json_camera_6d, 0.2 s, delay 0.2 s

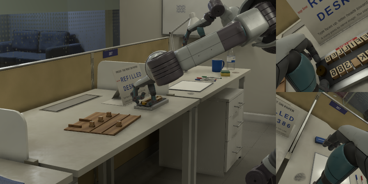R 333 -265 2579, 0 98 20, -81 -12 58, 119, tips 21 -14 152, 30 130 154, 6 130 155. L 29 62 2288, 0 98 20, 90 9 -43, 32, tips 23 -22 138, 24 -94 139, 9 -54 89. Base. Camera 555, 0 -98 -20
{"right": {"position": [0.333, -0.265, 2.579], "rotation": [-0.589, 0.167, -0.791, -0.808, -0.116, 0.577], "gripper": 0.119, "thumb": [0.021, -0.014, 0.152], "index": [0.030, 0.130, 0.154], "middle": [0.006, 0.130, 0.155]}, "left": {"position": [0.029, 0.062, 2.288], "rotation": [0.444, -0.182, 0.877, 0.896, 0.093, -0.434], "gripper": 0.032, "thumb": [0.023, -0.022, 0.138], "index": [0.024, -0.094, 0.139], "middle": [0.009, -0.054, 0.089]}, "base": [0.000, 0.000, 0.000]}

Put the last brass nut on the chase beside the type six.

{"right": {"position": [0.333, -0.266, 2.579], "rotation": [-0.589, 0.167, -0.791, -0.808, -0.116, 0.578], "gripper": 0.119, "thumb": [0.021, -0.014, 0.152], "index": [0.030, 0.130, 0.154], "middle": [0.006, 0.130, 0.155]}, "left": {"position": [0.029, 0.063, 2.288], "rotation": [0.444, -0.181, 0.877, 0.896, 0.092, -0.435], "gripper": 0.054, "thumb": [0.019, -0.006, 0.153], "index": [0.021, -0.105, 0.154], "middle": [0.009, -0.055, 0.092]}, "base": [0.000, 0.000, 0.000]}
